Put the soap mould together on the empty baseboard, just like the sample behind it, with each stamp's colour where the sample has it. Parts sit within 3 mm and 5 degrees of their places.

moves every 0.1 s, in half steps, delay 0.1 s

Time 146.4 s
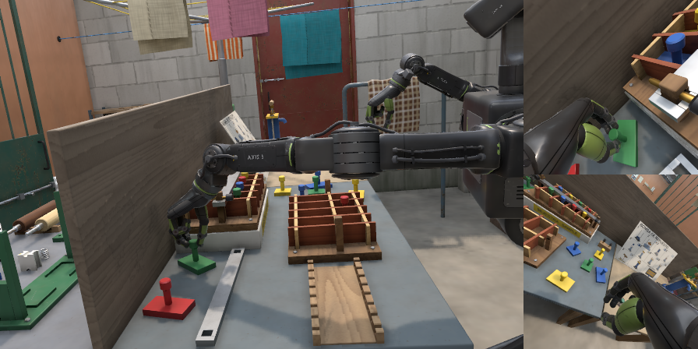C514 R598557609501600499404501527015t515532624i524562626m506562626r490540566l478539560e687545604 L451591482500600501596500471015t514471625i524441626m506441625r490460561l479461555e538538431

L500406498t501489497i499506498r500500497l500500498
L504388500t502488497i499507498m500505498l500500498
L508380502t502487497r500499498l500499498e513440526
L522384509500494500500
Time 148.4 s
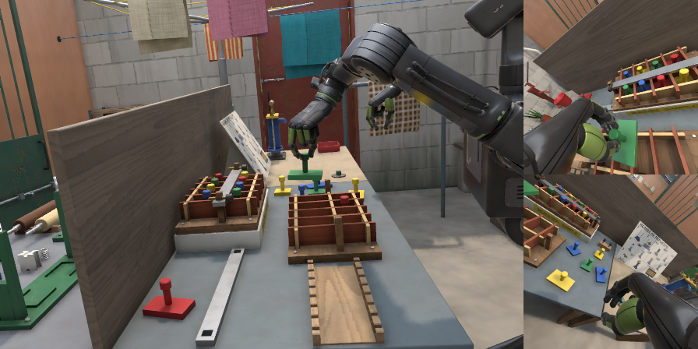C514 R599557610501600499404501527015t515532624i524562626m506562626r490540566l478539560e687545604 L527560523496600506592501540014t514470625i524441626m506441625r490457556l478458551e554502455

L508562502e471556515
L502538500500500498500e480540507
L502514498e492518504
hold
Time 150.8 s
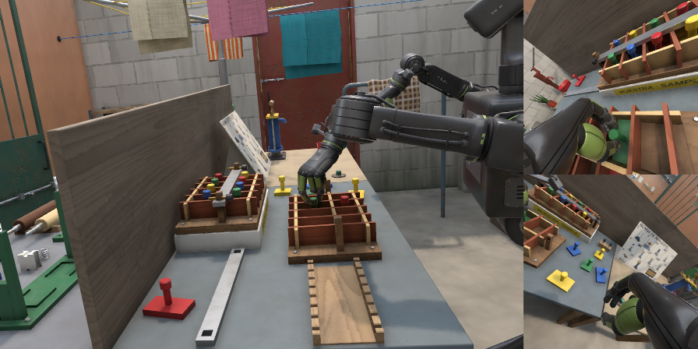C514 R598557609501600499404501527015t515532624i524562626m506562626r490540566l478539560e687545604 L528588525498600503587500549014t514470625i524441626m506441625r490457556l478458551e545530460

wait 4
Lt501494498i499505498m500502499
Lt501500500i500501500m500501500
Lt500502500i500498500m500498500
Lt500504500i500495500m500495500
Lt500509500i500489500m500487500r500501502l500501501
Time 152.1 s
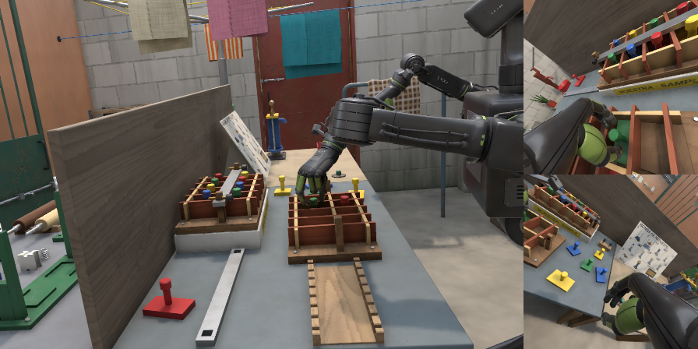C514 R598557609501600499404501527015t515532624i524562626m506562626r490540566l478539560e687545604 L528588525499600503587500549036t514480625i524429626m506428625r490460560l478460554e545530460

Lt500499500r500500502
Lr500500502
Lr500500502
Lr500500502
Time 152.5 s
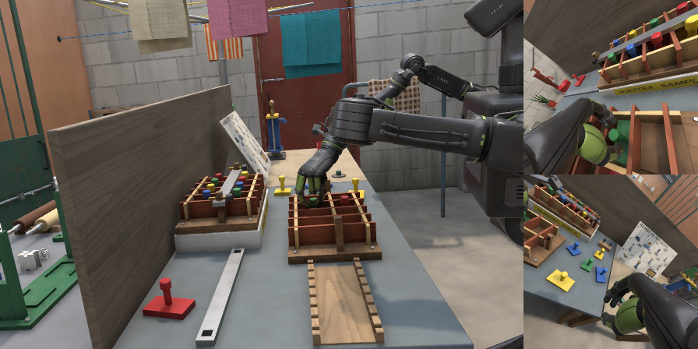C514 R598557609501600499404501527015t515532624i524562626m506562626r490540566l478539560e687545604 L528588525499600503587500549035t515478625i524429626m506428626r490460564l478461559e545530460

Lr500500502
L498486496r500500502
L496464494
L479456475500506500500e501460478
L452462444498512500500e492454440
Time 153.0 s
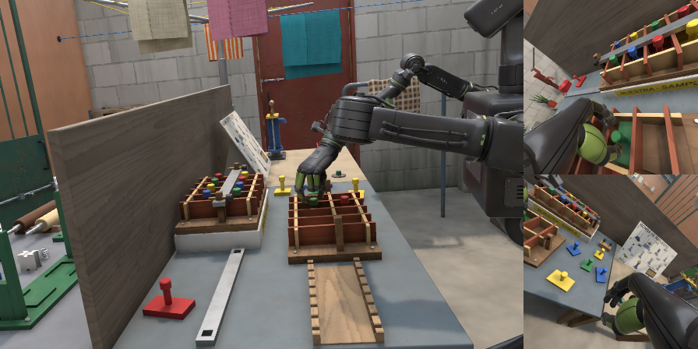C514 R598557609501600499404501527015t515532624i524562626m506562626r490540566l478539560e687545604 L527583524499600503587500549035t515478625i524429626m506428626r490460566l478461559e544526457

L429476419500516500500e483470413
L419490409500520498500e482490399
L415498407498520500500e486502399
L415498409500520500500
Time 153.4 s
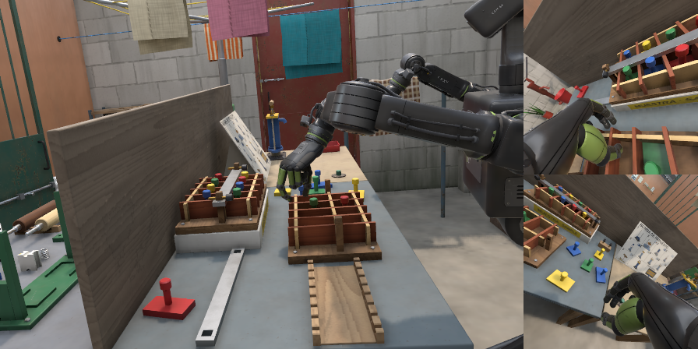C514 R598557609501600499404501527015t515532624i524562626m506562626r490540566l478539560e687545604 L511579507499600502593500537035t515478625i524429626m506428626r490460566l478461559e541522436

L417498409500520500500
L417500407500520500500
L417498405498520500500
L417498407498520500500
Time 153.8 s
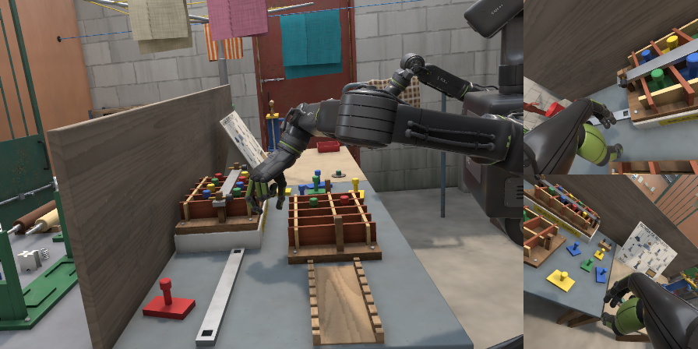C514 R598557609501600499404501527015t515532624i524562626m506562626r490540566l478539560e687545604 L493579487500600502597500522035t515478625i524429626m506428626r490460566l478461559e541526416

L417498407500520502500
L415498407500520502500
L415498407500520500500e512516456
L417500407500520500500e509512468
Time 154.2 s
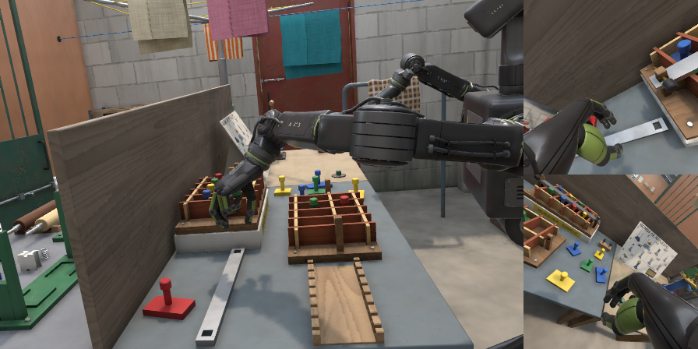C514 R598557609501600499404501527015t515532624i524562626m506562626r490540566l478539560e687545604 L474579467500600501600500507035t515478625i524429626m506428626r490460566l478461559e543530404

L417498407500520502500
L417498407500518502500
L419502411500518500500
L425508417498518500500
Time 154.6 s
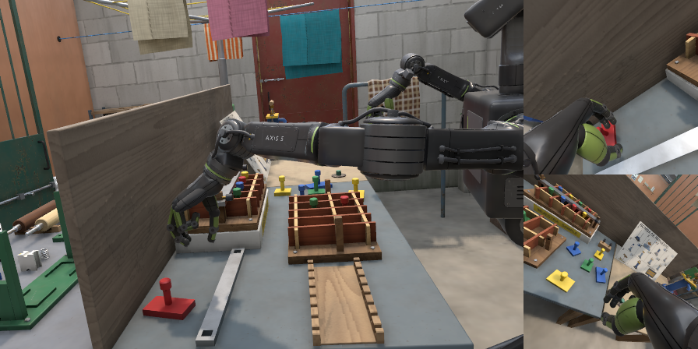C514 R598556609501600499404501527015t515532624i524562626m506562626r490540566l478539560e687545604 L453579445500600501600500491035t515478625i524429626m506428626r490460566l478461559e543534403

L442516438498514502500
L465528463500510502500
L485528483
hold
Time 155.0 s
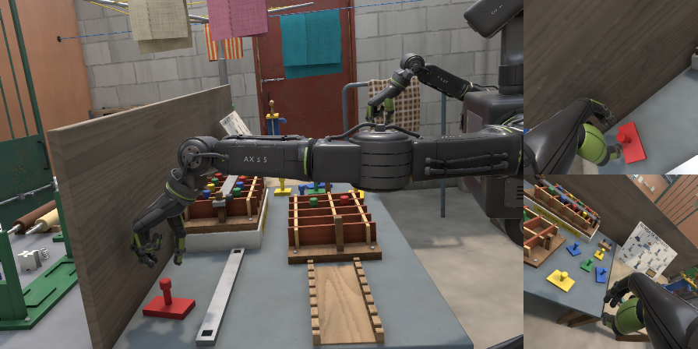C514 R598557609501600499404501527015t515532624i524562626m506562626r490540566l478539560e687545604 L445584436500600500599500484035t515478625i524429626m506428626r490460566l478461559e541540409

L500500498
hold
hold
L500514500
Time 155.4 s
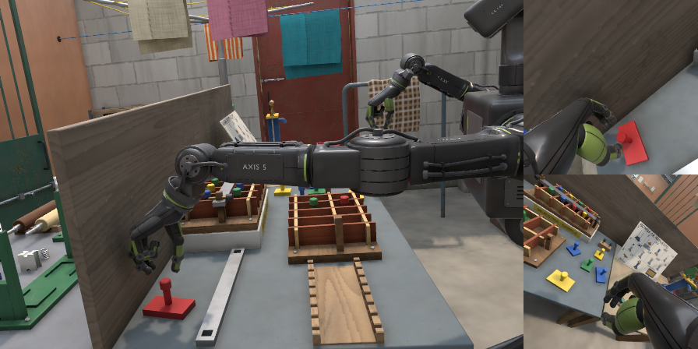C514 R598557609501600499404501527015t515532624i524562626m506562626r490540566l478539560e687545604 L444585435500600500599500483035t515478625i524429626m506428626r490460566l478461559e541540409

L500530498
L500536498
L500528498
L500516500
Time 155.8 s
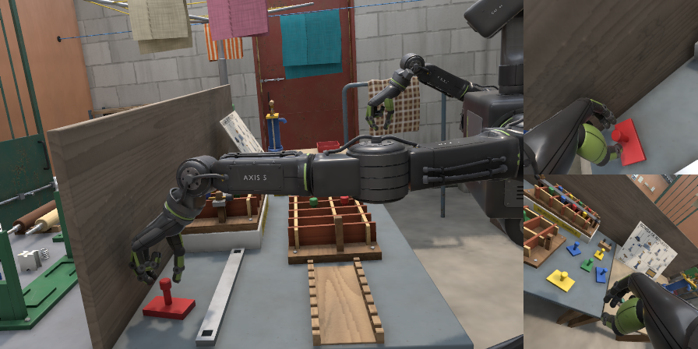C514 R598557609501600499404501527015t515532624i524562626m506562626r490540566l478539560e687545604 L444592435500600500599500484035t515478625i524429626m506428626r490460566l478461559e541543409

hold
L502498498
hold
Lt500493500i500506500m500505500
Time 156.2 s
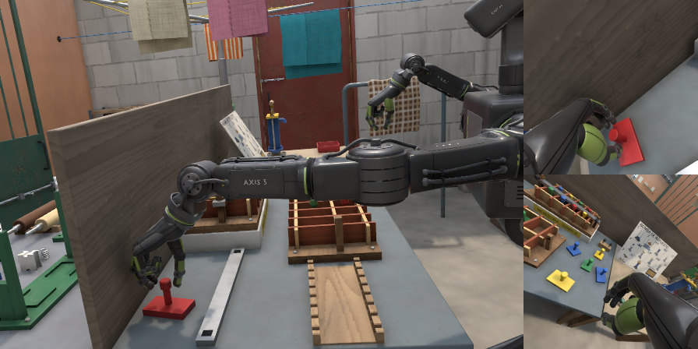C514 R598557609501600499404501527015t515532624i524562626m506562626r490540566l478539560e687545604 L444592435500600500599500484035t515478625i524429626m506428626r490460566l478461559e541544409

hold
Lt500493500i500506500m500506500
Lt500494500i500506500m500506500
Lt500494500i500506500m500506500
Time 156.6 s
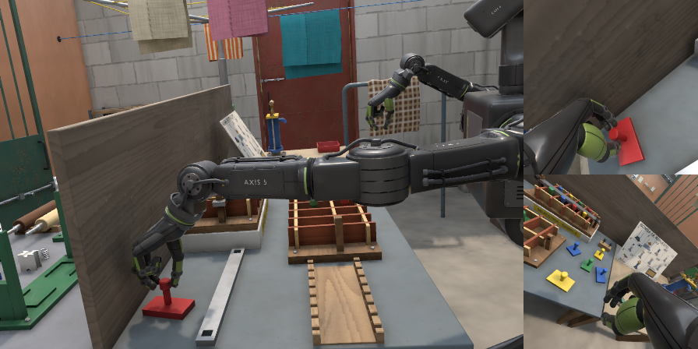C514 R598557609501600499404501527015t515532624i524562626m506562626r490540566l478539560e687545604 L444592435500600500599500484020t515471625i524436626m506435626r490460566l478461559e541544408

Lt500494500i500506500m500506500
Lt500499499i500501499m500506499
Lt500495498i499504499m500502499
Lt501489497i499505498m500503498r500500499l501499499
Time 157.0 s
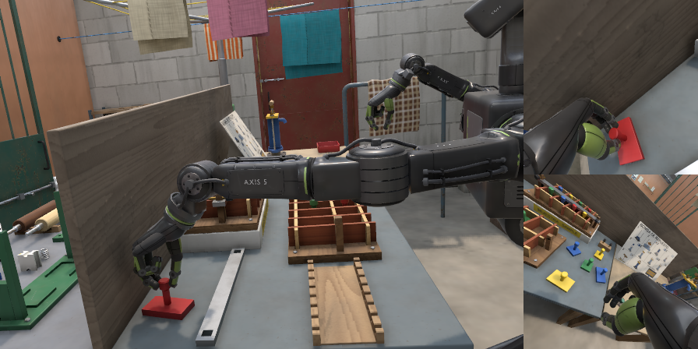C514 R598557609501600499404501527015t515532624i524562626m506562626r490540566l478539560e687545604 L444592435500600500599500484016t515470625i524438626m506440626r490460566l478461559e541544408

Lt501487497i499506499r500500497l501499497
hold
Lt501490497r500500497
L502494498m500504498r500500497l500500498
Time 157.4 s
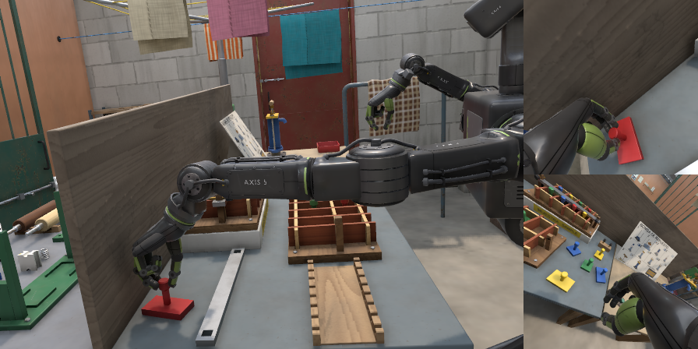C514 R598557609501600499404501527015t515532624i524562626m506562626r490540566l478539560e687545604 L444592435500600500599500484015t514468625i524438626m506439625r490460563l479460556e541544408

L502474498l500500498
L500448500r500500497l500499498e504470502
Re500502500 L502416502502500502500e500456504
L506396504t502489498i499507498r500499497l500499498e500452508
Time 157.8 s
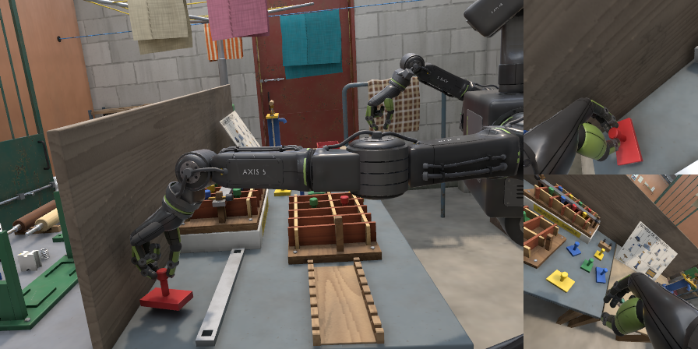C514 R598556609501600499404501527015t515532624i524562626m506562626r490540566l478539560e688545604 L444582435499600501599501484015t514468625i524438626m506439625r490460559l479459554e541538409

L519390517500498500500t502488497m500505498l500499498e504448504
L533390539500496500500t503487496i498508497e512442496
L552418562500496500500r499499498l500499498
L565448578502494500500
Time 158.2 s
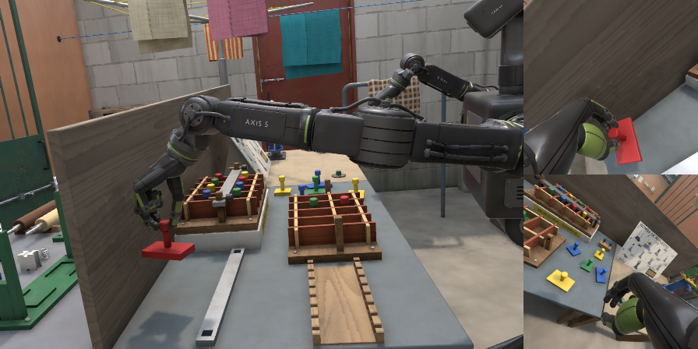C514 R598556609501600499404501527015t515532624i524562626m506562626r490540566l478539560e687545604 L451561444499600501599501486014t515468625i524438626m507439625r490459557l478458552e543527407

L573474589502494500500
L577488593502494500500r500498499
L579496595502494498500e506478506
L579498595502494498500e501476518
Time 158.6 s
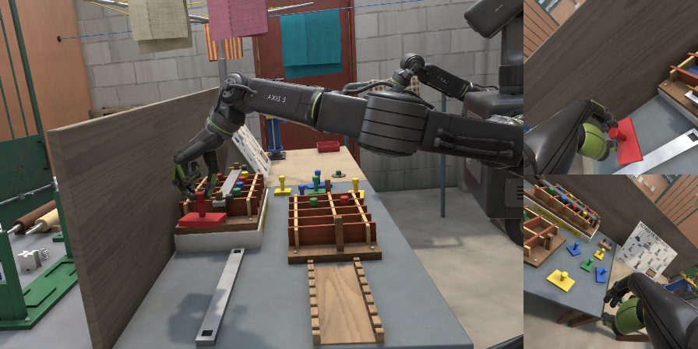C514 R598557609501600499404501527015t515532624i524562626m506562626r490540566l478539560e687545604 L467558464498600502600502490014t515468624i524438626m507439625r490457556l478458551e545522405

L577498595502492500500e497478530
L577498595504492500500e497478536
L577498593504494498500e494480546
L579498595502494498500e494480556
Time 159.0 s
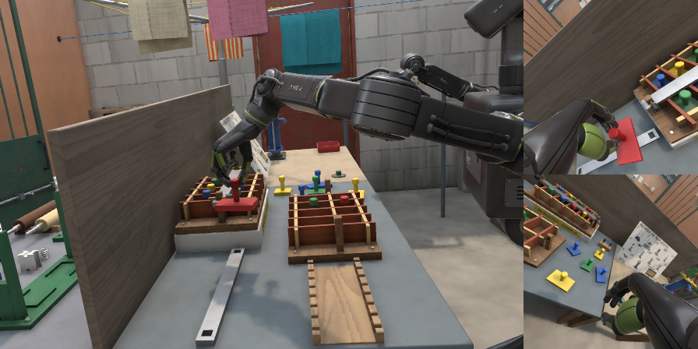C514 R598557609501600499404501527015t515532624i524562626m506562626r490540566l478539560e687545604 L484558485498600504600502496014t515468624i524438626m507439625r490457555l478458551e544518413

L577498595502494500500e496480564
L577498593502494500500e497482570
L577496593502494500500e501480578
L577496593502494500500e505482584
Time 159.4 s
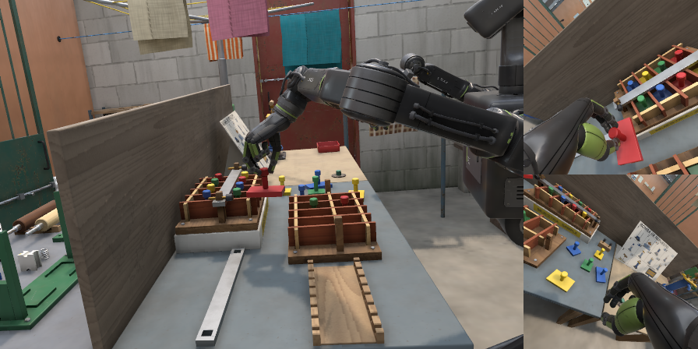C514 R598557609501600499404501527015t515532624i524562626m506562626r490540566l478539560e687545604 L501558506497600505600503501014t515468624i524438626m507439625r490457555l478458551e544513428

L577498593502494500500e511484590
L577500593502494500500e517486595
L575504593502494500500
L571514587502494500500
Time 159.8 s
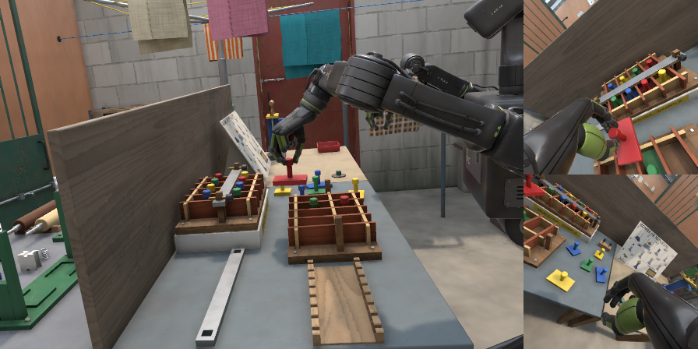C514 R598557610501600499404501527015t515532624i524562626m506562626r490540566l478539560e687545604 L518558527497600506600503506014t515468624i524438626m507439625r490457555l478458551e547511448

L561536574502494500500
L548552558e506544568
L529554533e494556544
L512546512e489552522
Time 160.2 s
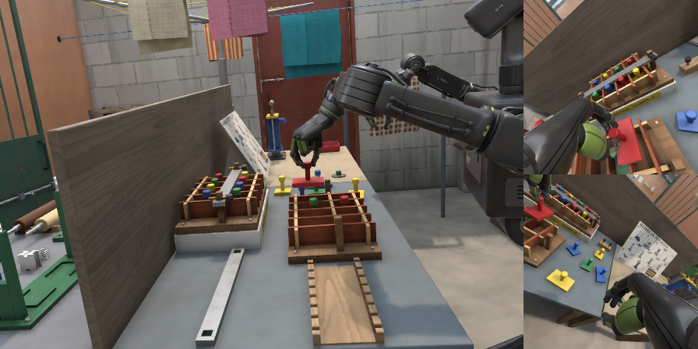C514 R598557610501600499404501527015t515532624i524562626m506562626r490540566l478539560e687545604 L529568540497600506600503508014t515468624i524438626m507439625r490457555l478458551e549519462

L504526500e494528510
L502506498e500508508
Le502500506
hold
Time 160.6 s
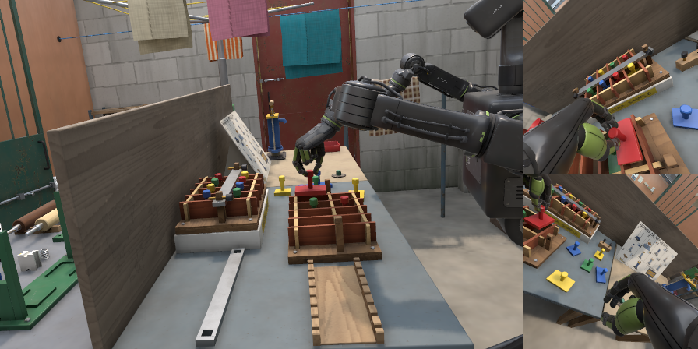C514 R598557609501600499404501527015t515532624i524562626m506562626r490540566l478539560e687545604 L529572541497600506600503508014t515468624i524438626m507439625r490457555l478458551e548522462

L500500498502498500500
L504508494504494504500
L508516492506492506500
L506516494504494504500
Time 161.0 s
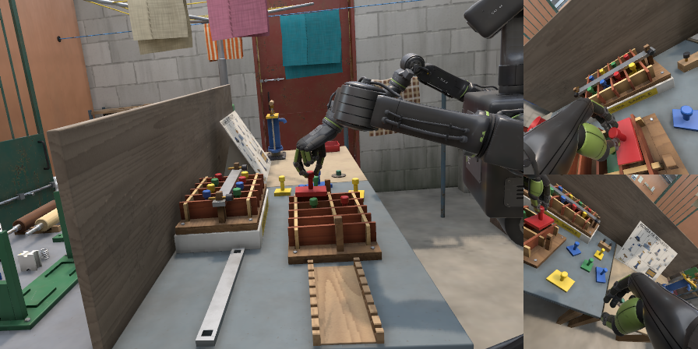C514 R598557609501600499404501527015t515532624i524562626m506562626r490540566l478539560e687545604 L530574540494599509599505512014t515468624i524438626m507439625r490457555l478458551e547523462

L502512496
L504506494
L506502492
L504502494
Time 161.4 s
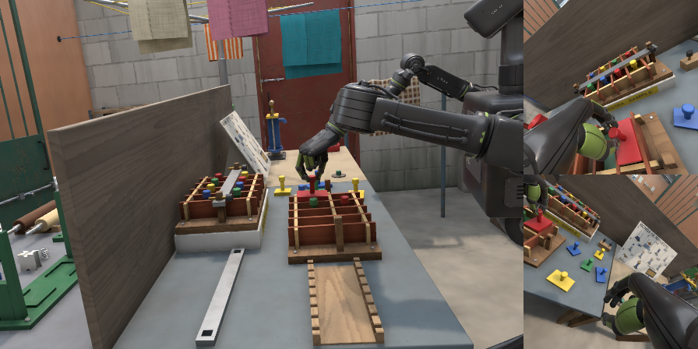C514 R598557609501600499404501527015t515532624i524562626m506562626r490540566l478539560e687545604 L531576539493599509599505513014t515468624i524438626m507439625r490457555l478458551e547524462

L500506498498500498500
L496514504492500496500
L496520508488500494500
L498530506e503528522
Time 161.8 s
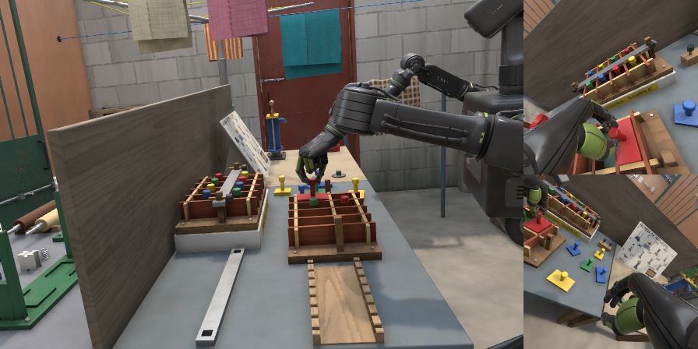C514 R598557609501600499404501527015t515532624i524562626m506562626r490540566l478539560e687545604 L530580540497600503599503513014t515468624i524438626m507439625r490457555l478458551e548526465

L498534500e496540512
L500532498e496534508
L500526496
L500518498
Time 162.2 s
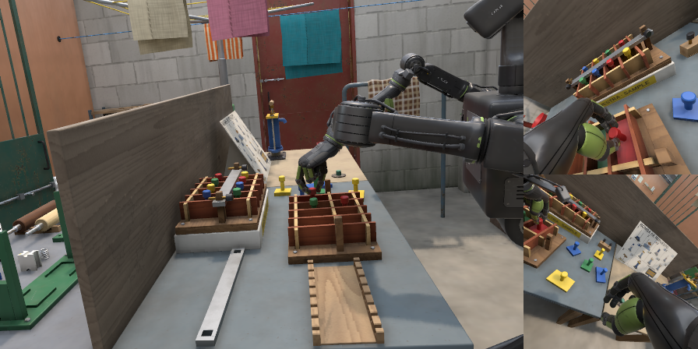C514 R598556609501600499404501527015t515532624i524562626m506562626r490540566l478539560e687545604 L530586540497600503599503513014t515468624i524438626m507439625r490457555l478458551e547533466

L500510498
hold
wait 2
R498498496
R496500490496500502500
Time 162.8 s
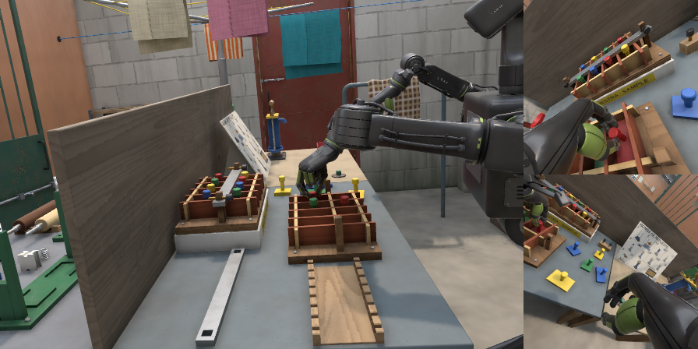C514 R598557609501600499404501527015t515532624i524562626m506562626r490540566l478539560e687545604 L530588540497600503599503513014t515468624i524438626m507439625r490457555l478458551e546533466

R493502482488502504500
R491506474482504505500
R487506464476506507500
R484506455470508509500
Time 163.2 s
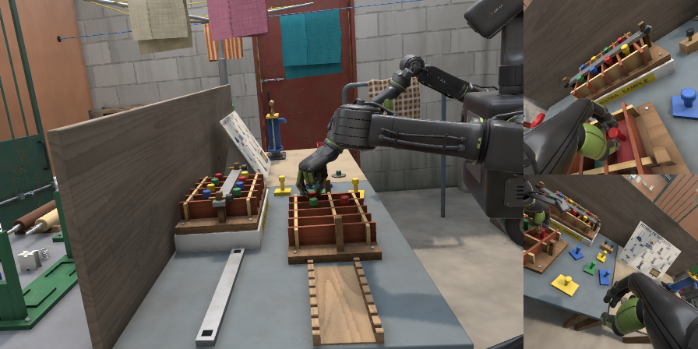C514 R596558605498599489404501529015t515532624i524562626m506562626r490540566l478539560e688546604 L530588540497600503599503513014t515468624i524438626m507439625r490457555l478458551e546533466

R480506447462510509500
R478506441454512508500
R478502435448516506500e512494494
R478496431440520506500e514492491
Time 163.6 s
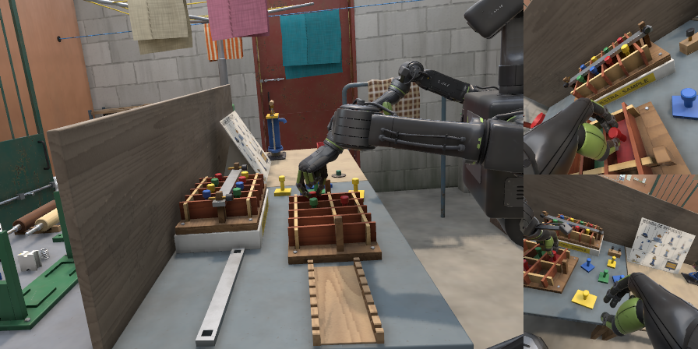C514 R592559592490591460407505536015t515532624i524562626m506562626r490540566l478539560e689545603 L530588540497600503599503513014t515468624i524438626m507439625r490457555l478458551e546533466

R479488429432524504500e516496493
R478482431424526501500e514498491
R478476435416530497500e514494487
R476470445408534493500
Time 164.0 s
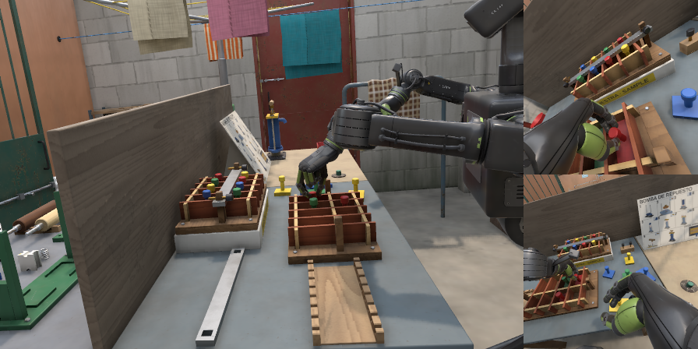C514 R586555576477558422415527545015t515532624i524562626m506562626r490540566l478539560e692544601 L530588540497600503599503513014t515468624i524438626m507439625r490457555l478458551e546533466

R476466457402538486500
R475462473397542482500
R472458491391544478500
R470456513385544476500
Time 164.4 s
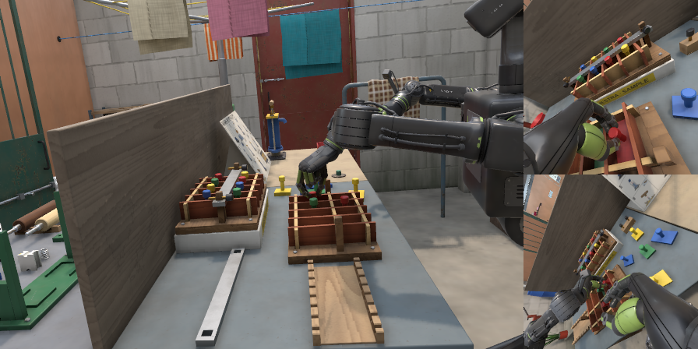C514 R579544568449488415436571528015t515532624i524562626m506562626r490540566l478539560e695543599 L530588540497600503599503513014t515468624i524438626m507439625r490457555l478458551e546533466

R469456533383544474500
R470452549383542474500
R472446561381538478500
R475446569379532482500
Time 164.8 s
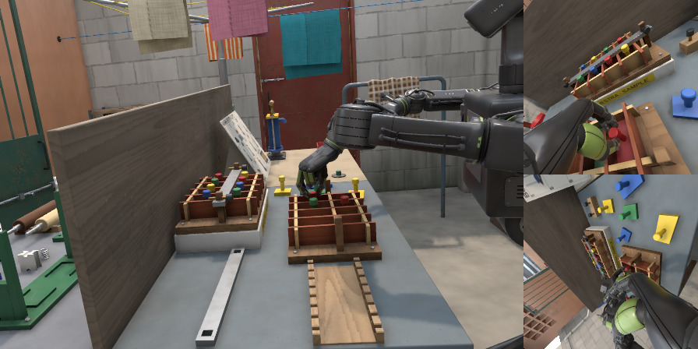C514 R572534578424448461452585480015t515532624i524562626m506562626r490540566l478539560e696541598 L530588540497600503599503513014t515468624i524438626m507439625r490457555l478458551e546533466

R479446573376526486500
R483452571376522488500
R488464566374518489500
R492476560372514489500
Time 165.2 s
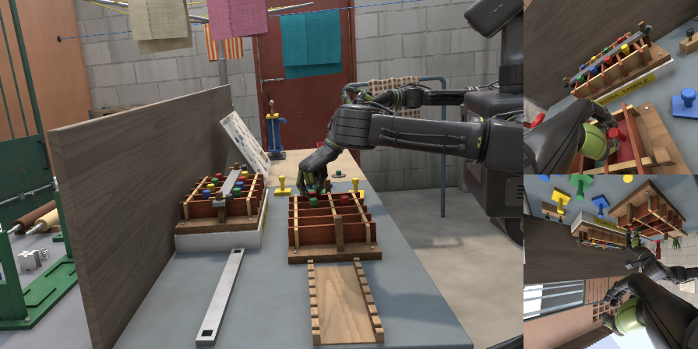C514 R567524597416453528450544425015t515532624i524562626m506562626r490540566l478539560e695540599 L530588540497600503599503513014t515468624i524438626m507439625r490457555l478458551e546533466

R494484550372510491500
R495492540374508493500
R497498528376506496500
R499502520378506496500
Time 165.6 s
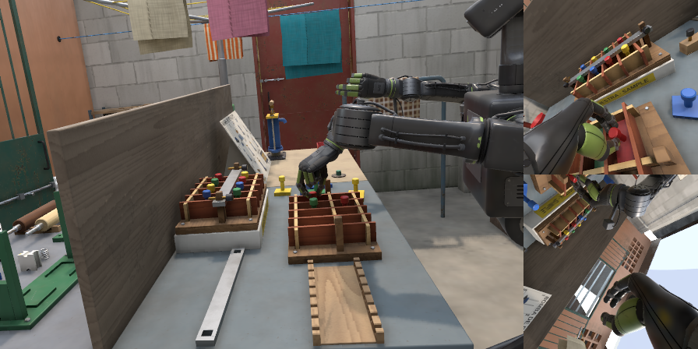C514 R566524609418504557444469423015t515532624i524562626m506562626r490540566l478539560e693540601 L530588540497600503599503513014t515468624i524438626m507439625r490457555l478458551e546533466

R501506514380508494500e494498504
R506512510388510490500e498488500
R514522512402516484500e502492498
R525532519421522477500
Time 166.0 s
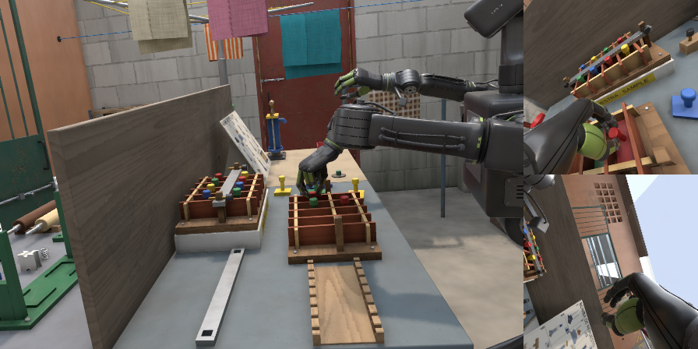C514 R567529612424554537436427477015t515532624i524562626m506562626r490540566l478539560e692539601 L530588540497600503599503513014t515468624i524438626m507439625r490457555l478458551e546533466

R537542517437524468500
R546548512451522462500
R550546506465518461500
R550544500473512461500
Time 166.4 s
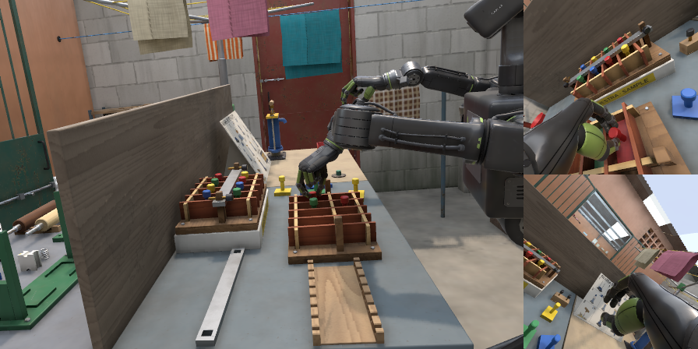C514 R576540615446583518420444520015t515532624i524562626m506562626r490540566l478539560e694536599 L530588540497600503599503513014t515468624i524438626m507439625r490457555l478458551e546533466

R548540492479508461500
R546536488483504463500
R540532487487500466500
R536530487491498468500e496480498
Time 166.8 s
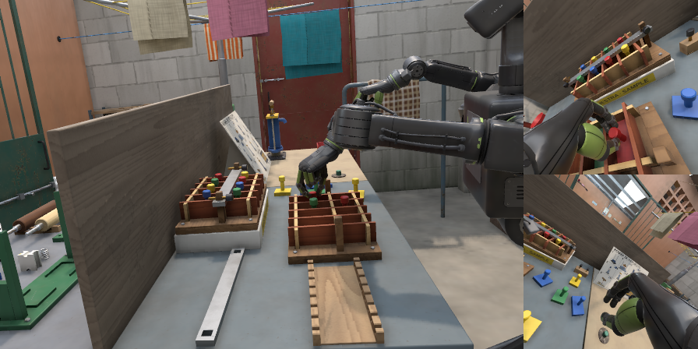C514 R588549613472596506409472531015t515532624i524562626m506562626r490540566l478539560e695533598 L530588540497600503599503513014t515468624i524438626m507439625r490457555l478458551e546533466

R532526487493496470500e496478498
R528520487495494474500
R524514489497494480500 Lt503488497i499509497m499506498
R518510491497496484500
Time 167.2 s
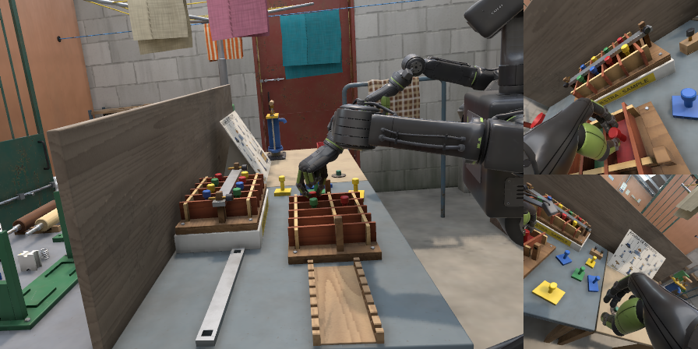C514 R595555611493600501404493528015t515532624i524562626m506562626r490540566l478539560e695529597 L530588540497600503599503513014t515468624i524438626m507439625r490457555l478458551e546533466

R512506492498498488500
R508504494498498492500
Lm500503499
hold
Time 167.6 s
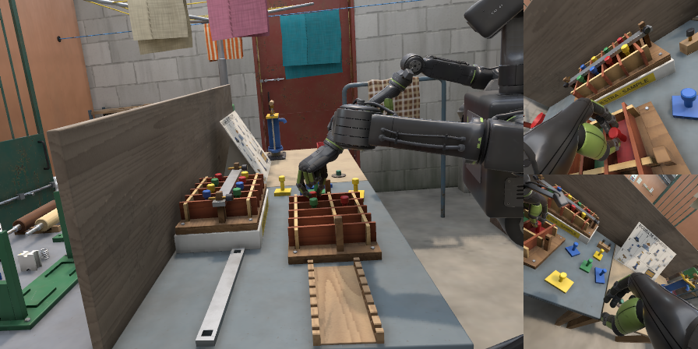C514 R598557610501600499404501527015t515532624i524562626m506562626r490540566l478539560e694529598 L530588540497600503599503513014t515468625i525439626m506440625r490457555l478458551e546533466

hold
hold
hold
R500496496
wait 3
R488508488500488500500t500491500i500509500m500509500 Lt501493498i499505498m500502499
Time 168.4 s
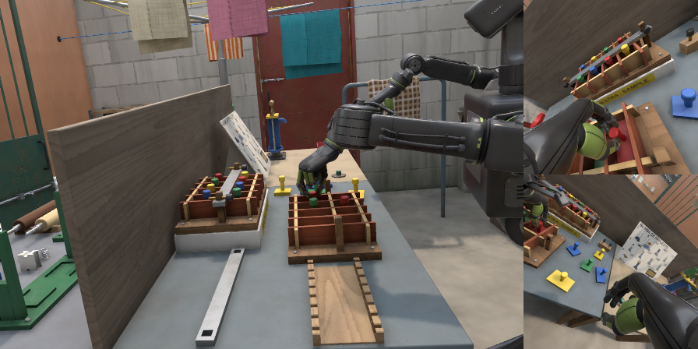C514 R598557609501600499404501527015t515532624i524562626m506562626r490540566l478539560e694529598 L530588540497600503599503513014t515468625i525439626m506440625r490457555l478458551e546533466

R473518475500472500500m500510500 Lt500499500i500501500m500501500
R457530462500458500500t500492500 Lt500502500i500498500m500498500
R446538454500446502500 Lt500504500i500496500m500496500
R440544446500438502500 Lt500507500i500492500m500492500r500501501l500501501
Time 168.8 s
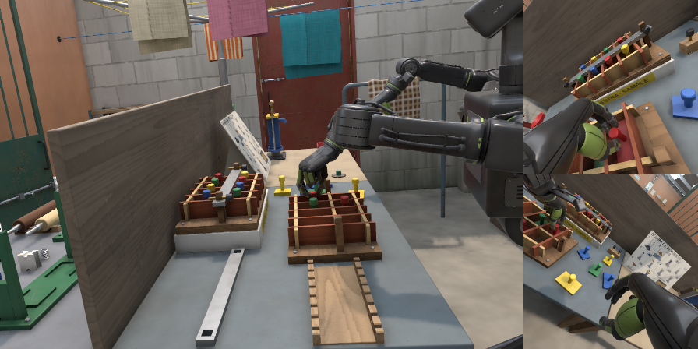C514 R592562604501600499400501503033t515523624i524571626m506571626r490540566l478539560e687533604 L530588540497600503599503513017t515470625i525437626m506439625r490457555l478458551e546533466

R436546442500434500500 L500496498t500509500i499491500m500490500r500501502
R434546442502434500500 L500474498t500506500i499494500r500502506l501502505
R436548444500436502500 L500446498m500497500r500501504l501501503
R444554448500442502500 L500414496r500502507l501501506
